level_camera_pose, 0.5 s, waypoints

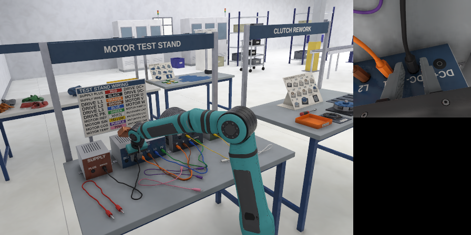R -273 675 1234, -24 88 41, -86 1 -51, 26. Base. Camera 735, -2 33 94, 100 5 0
R432669559476588541414501449026 B500500500

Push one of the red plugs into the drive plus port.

R433659547465589530435500424029
